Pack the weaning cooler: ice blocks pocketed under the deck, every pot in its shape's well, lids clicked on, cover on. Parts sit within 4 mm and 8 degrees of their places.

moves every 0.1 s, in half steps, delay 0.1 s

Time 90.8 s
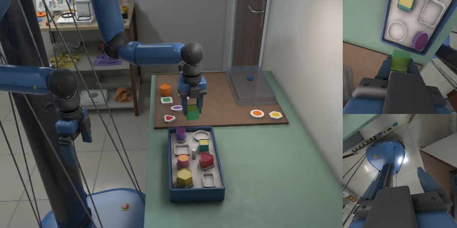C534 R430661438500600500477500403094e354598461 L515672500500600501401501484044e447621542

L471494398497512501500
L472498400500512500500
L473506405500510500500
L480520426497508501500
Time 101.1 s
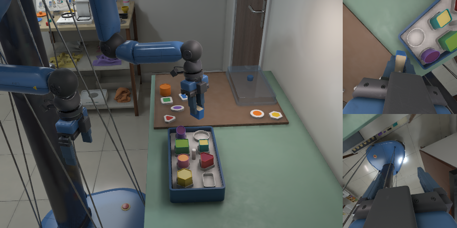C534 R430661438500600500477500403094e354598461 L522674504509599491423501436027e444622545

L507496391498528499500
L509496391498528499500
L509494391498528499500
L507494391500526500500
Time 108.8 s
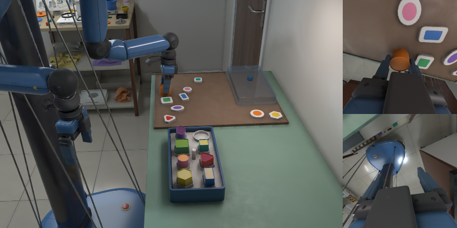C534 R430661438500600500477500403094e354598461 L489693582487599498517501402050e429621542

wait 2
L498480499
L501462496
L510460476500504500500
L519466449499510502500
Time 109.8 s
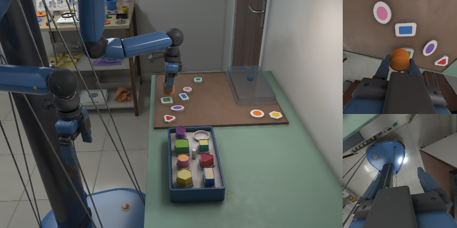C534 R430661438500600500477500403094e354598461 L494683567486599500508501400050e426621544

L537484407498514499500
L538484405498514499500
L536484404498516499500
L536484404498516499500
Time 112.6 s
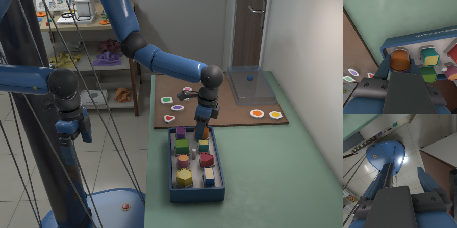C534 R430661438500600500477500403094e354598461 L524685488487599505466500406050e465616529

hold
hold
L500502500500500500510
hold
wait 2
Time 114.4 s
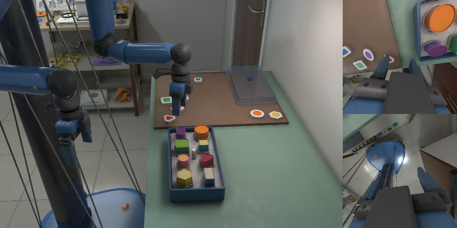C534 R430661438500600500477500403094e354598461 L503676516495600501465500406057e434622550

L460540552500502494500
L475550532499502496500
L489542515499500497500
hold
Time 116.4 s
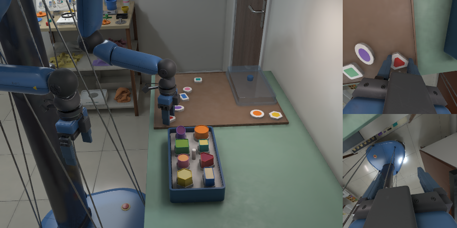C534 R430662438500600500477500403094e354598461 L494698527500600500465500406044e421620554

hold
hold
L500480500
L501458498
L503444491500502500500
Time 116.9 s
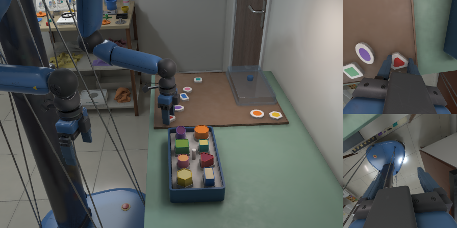C534 R430662438500600500477500403094e354598461 L494696528500600500465500406044e420620554

L509436480
L519438456500504500500
L528446434
L535462419499504502500
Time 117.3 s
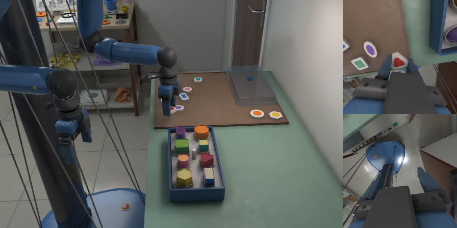C534 R430661438500600500477500403094e354598461 L496683522500600500463500407044e423621554

L538476411499504502500
L537486407500504500500
L537492407498504499500
L537496407498504499500
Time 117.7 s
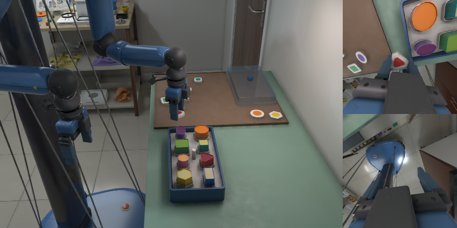C534 R430661438500600500477500403094e354598461 L504677503500600501460501408044e438622548

L537498407498504499500
L537498407500504500500
L539496408500504500500
L539496408498504499500
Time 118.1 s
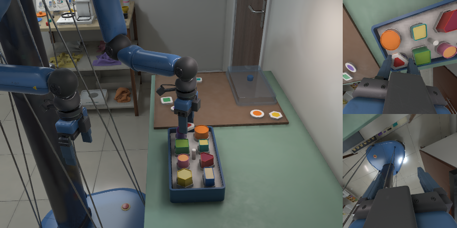C534 R430661438500600500477500403094e354598461 L512677483500600501458501409044e452620535

L537496407498504499500
L536496409498504499500
L535498415498504499500
L530502428500504500500
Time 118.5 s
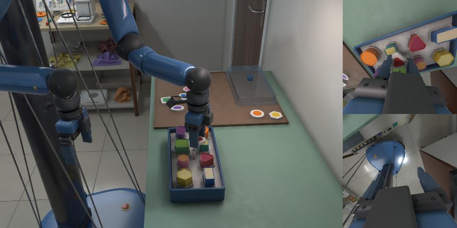C534 R430661438500600500477500403094e354598461 L520676462500600501455501411044e465613520

L523504444
L512502470
L503500492498500499500
L499500502
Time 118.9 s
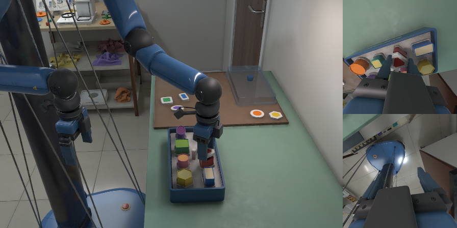C534 R430662437500600500477500403094e354598461 L525677450500600501453501412044e473606509

hold
hold
hold
L500510500
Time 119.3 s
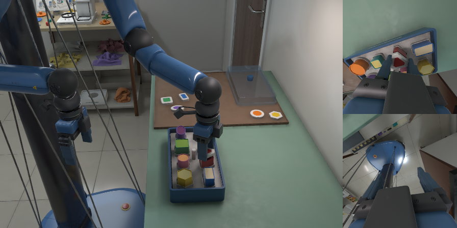C534 R430661438500600500477500403094e354598461 L525677450500600500453500412044e472606509

L499520502
L499520502
L500516500
L500512500
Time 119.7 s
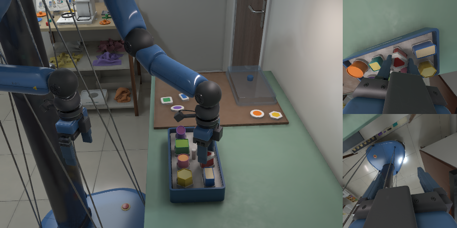C534 R430662438500600500477500403094e354598461 L525680450500600500453500412044e473606509

L500508500
L500504500
hold
hold
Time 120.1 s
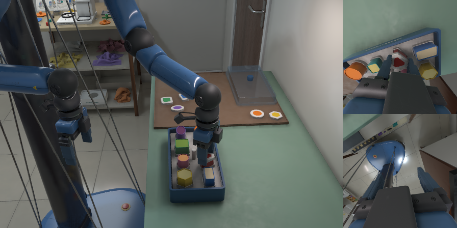C534 R430661438500600500477500403094e354598461 L525682450500600500453500412044e473605508

L500512500
L500520500
L499522502
hold
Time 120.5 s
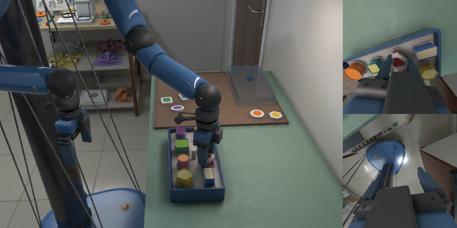C534 R430661438500600500477500403094e354598461 L525682450500600500453500412044e474605508

L499516502
L499508502
L497506501
hold
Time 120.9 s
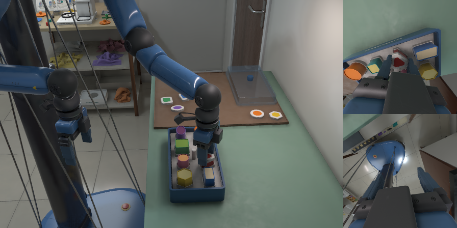C534 R430662438500600500477500403094e354598461 L525682450500600500453500412044e473605508

hold
L499506502500500500510
hold
hold
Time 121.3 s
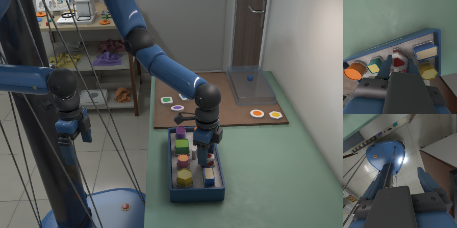C534 R430661438500600500477500403094e354598461 L525682450500600500453500412044e473605508

hold
hold
hold
L498494499
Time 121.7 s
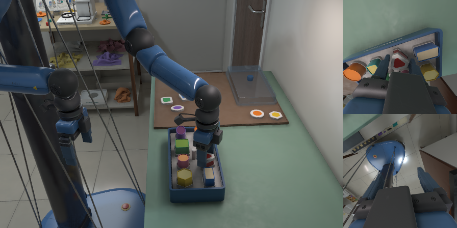C534 R430661438500600500477500403094e354598461 L525683450500600500453500412054e473605508

L498474499
L500454506500500500496
L501454534500498500500
L500468570500494500500
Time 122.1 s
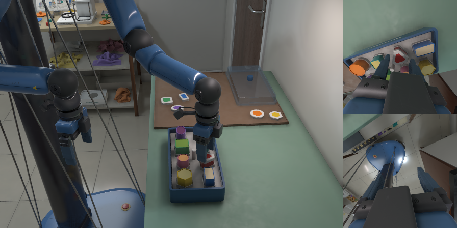C534 R430661438500600500477500403094e354598461 L525676451500600500453500412052e472606510

L502486595500492500500
L502500608500490500500
L501508612502490501500
L501508612502490501500
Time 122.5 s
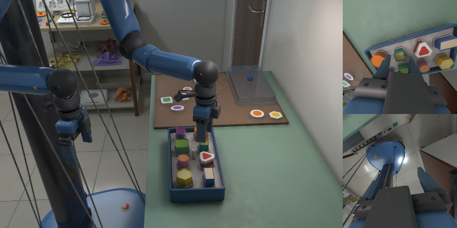C534 R430661438500600500477500403094e354598461 L525673472501600500459500409050e465614523

L503508611502490501500
L503508611502490501500
L502508610500490500500
L502508610500492500500
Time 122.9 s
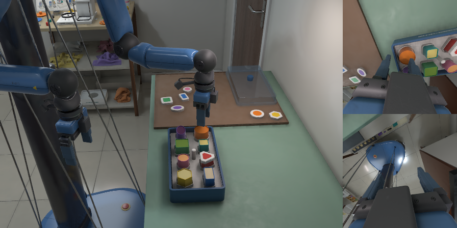C534 R430662438500600500477500403094e354598461 L526675497500600500466500406050e458619535

L502508610502492501500
L502508610502490501500
L504508609502490501500
L504508609500490500500
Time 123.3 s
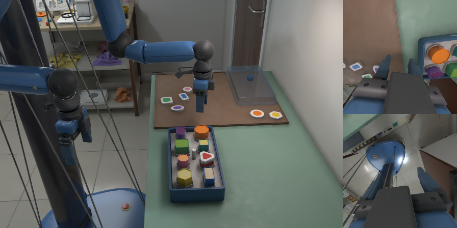C534 R430661438500600500477500403094e354598461 L526677521500600500473500404050e451621543

L503508611501490498500
L503506611503490499500
L502506610502490501500
L502508610502492501500
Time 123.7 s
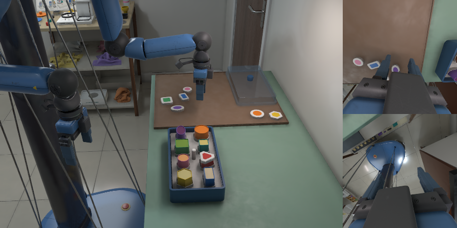C534 R430661438500600500477500403094e354598461 L527678545500600499480500402050e447622547

L503508611502492501500
L503508611502490501500
L503508611503490499500
L506506609503490499500
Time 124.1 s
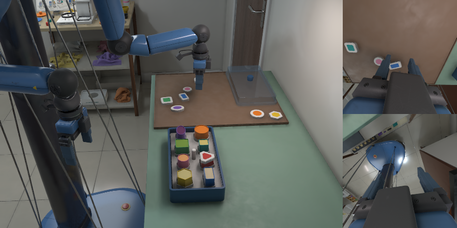C534 R430661438500600500477500403094e354598461 L527680569500600499487499401050e449621550

L503506611502490501500
L505506611502490501500
L505508611502490501500
L505510607500492500500
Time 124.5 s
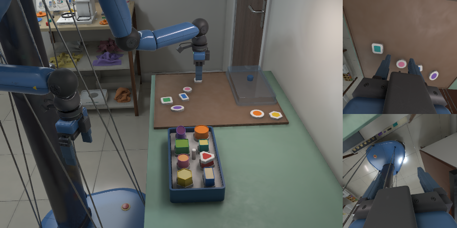C534 R430661438500600500477500403094e354598461 L528682593500600500495500400050e456620556

L503522585500492500500
L501532559503494499500
L503524530
hold
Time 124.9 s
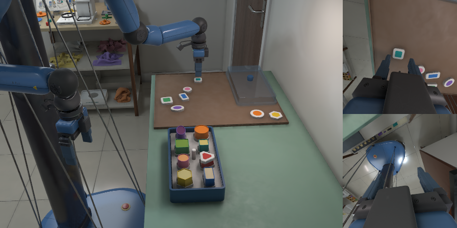C534 R430661438500600500477500403094e354598461 L528687610500600500499500400050e463617565

hold
hold
L500522500
L500544500
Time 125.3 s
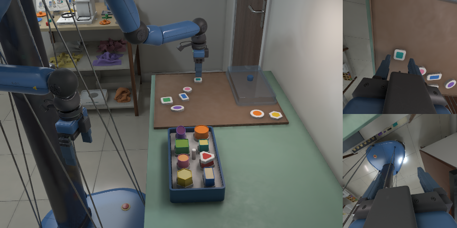C534 R430662438500600500477500403094e354598461 L529688610500600500499500400050e464617565

L500548500
L500540500
L500524500
hold
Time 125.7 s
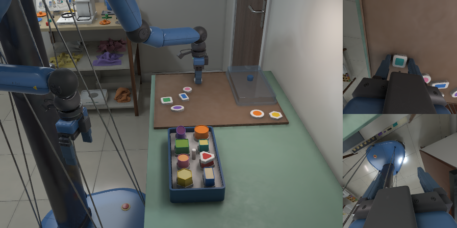C534 R430661438500600500477500403094e354598461 L529698610500600500499500400050e465616566

hold
L500500500500500500475
hold
hold
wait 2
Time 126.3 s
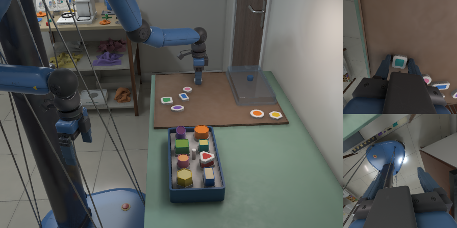C534 R430661438500600500477500403094e354598461 L529698610500600500499500400050e466616567

hold
hold
hold
L500480500
L499462496
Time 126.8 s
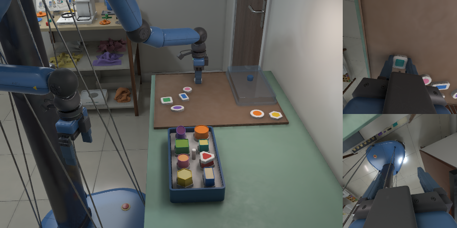C534 R430661438500600500477500403094e354598461 L529698610500600500499500400036e466616567

L499460470
L498468442499498502500
L498478417
L497486402
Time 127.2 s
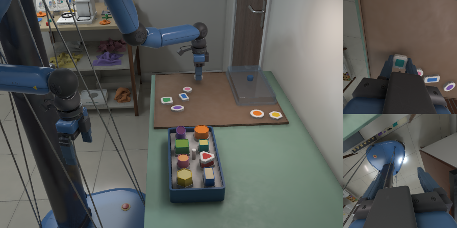C534 R430661438500600500477500403094e354598461 L529690604500600500500500400036e462618562

L497490396
L497490394
L497490396
L497490396498498499500
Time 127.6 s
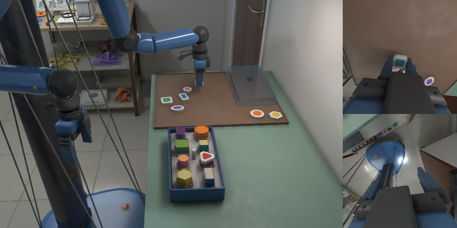C534 R430662438500600500477500403094e354598461 L528687582500600501500501400036e454621553

L497490396
L497490396
L497490394
L499488394
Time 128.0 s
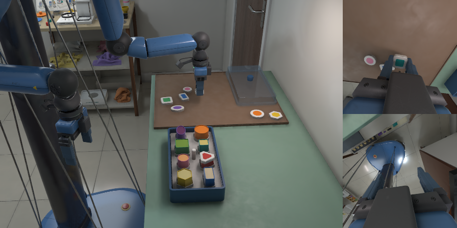C534 R430661438500600500477500403094e354598461 L527685559500600501501501400036e448622549

L498488396
L498490396
L499490394498498499500
L497488394
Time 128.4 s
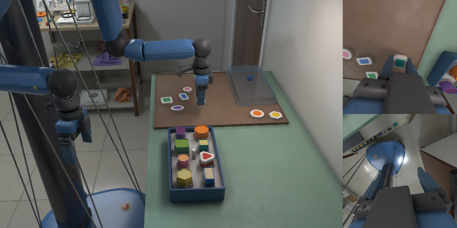C534 R430661438500600500477500403094e354598461 L527682536500600501501501400036e447622546

L497488394
L499490394
L499490394
L499488394499498502500
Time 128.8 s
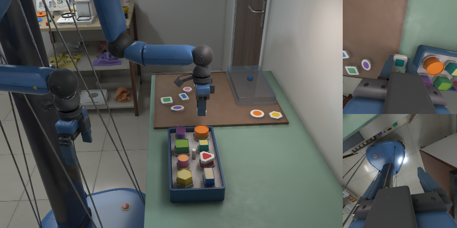C534 R430661438500600500477500403094e354598461 L526680513500600501502501400036e451621542

L499488394
L499488394
L499488394
L498488398
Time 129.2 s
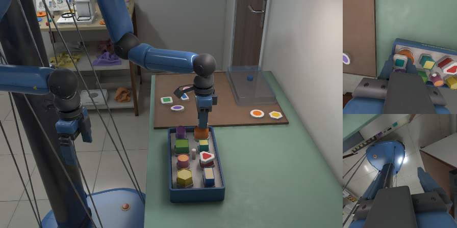C534 R430661438500600500477500403094e354598461 L525677490500600501503501400036e459619534

L497496415
L498504436
L501504466
L501500490
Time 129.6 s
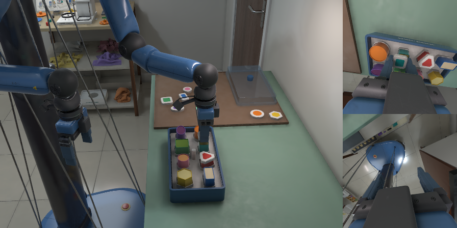C534 R430662437500600500477500403094e354598461 L525677471500600501503501400036e465615523

hold
hold
hold
hold
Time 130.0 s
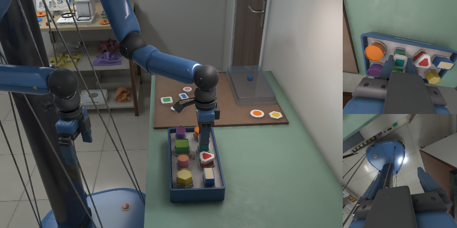C534 R430661438500600500477500403094e354598461 L525677469500600500503500400036e466614523

L498510499
L497518501
L499520502
L500518500
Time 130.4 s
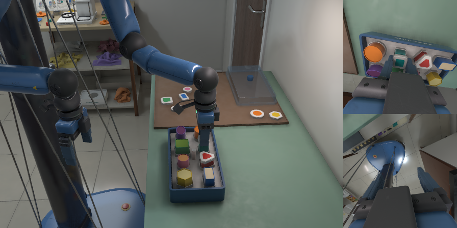C534 R430662438500600500477500403094e354598461 L524679469500600500503500400036e466614523

L500514500
L500508500
hold
L500504500
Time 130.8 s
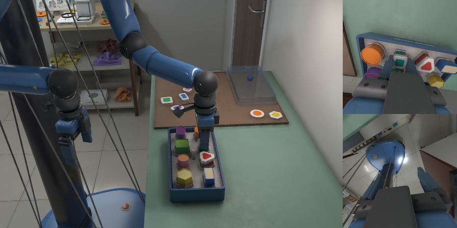C534 R430661438500600500477500403094e354598461 L525682469500600500503500400036e466614523

hold
hold
L500512500
L500520500
L500522500
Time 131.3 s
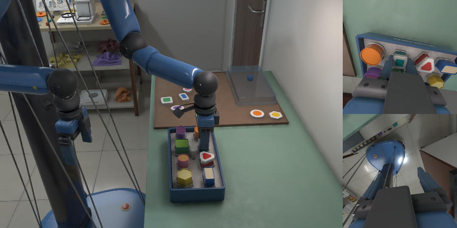C534 R430661438500600500477500403094e354598461 L525682469500600500503500400036e466614522

hold
L500516500
L499508502
L499506502
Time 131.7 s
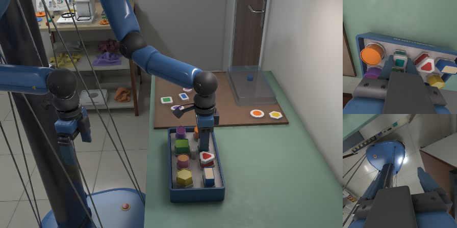C534 R430662438500600500477500403094e354598461 L525682469500600500503500400036e466614522

hold
hold
L500506500500500500510
hold
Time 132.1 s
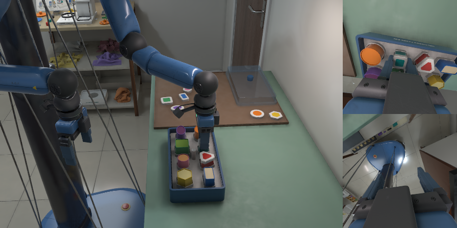C534 R430661438500600500477500403094e354598461 L525682469500600500503500400036e466614522

hold
hold
hold
L500502500
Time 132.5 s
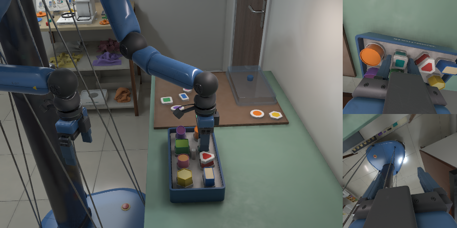C534 R430662438500600500477500403094e354598461 L525683470499600501503501400046e466614522

L500496500
L500480500
L498464506500500500509
L497462528500498500500
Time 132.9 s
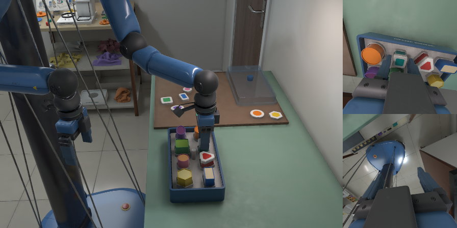C534 R430661438500600500477500403094e354598461 L525680470500600500503500400053e466614522

L494470557500494500500
L492486582500490500500
L493500599500490500500
L490510606500490500500
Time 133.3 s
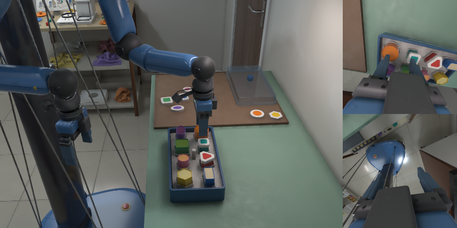C534 R430662438500600500477500403094e354598461 L523675483500600500508500400055e461617530

L490512606502490501500
L491514604502490501500
L491514602500490500500
L491512602500488500500
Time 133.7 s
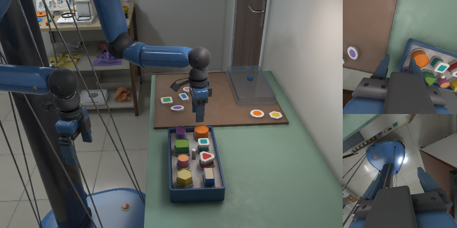C534 R430661438500600500477500403094e354598461 L522677507500600500516500401055e451621541

L491512604503488499500
L491512604503490499500
L491512604502490501500
L493514605502490501500
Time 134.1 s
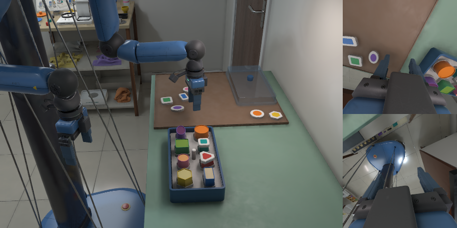C534 R430661438500600500477500403094e354598461 L520680529500600499524499403055e442622547

L491514604502490501500
L491512602503490499500
L493512605503490499500
L493512605500490500500
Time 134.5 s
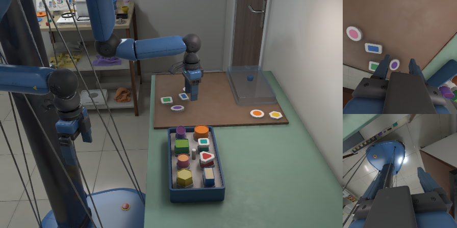C534 R430661438500600500477500403094e354598461 L517683552500600500531500405055e438622548

L493512605500490500500
L493512605503490499500
L494512601504490499500
L495512587502490501500
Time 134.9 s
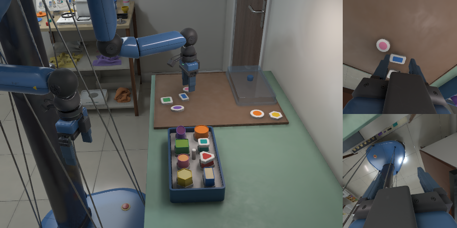C534 R430661438500600500477500403094e354598461 L516686575500600499538499408055e440622548

L496510570502492501500
L498504539
L500500513
hold
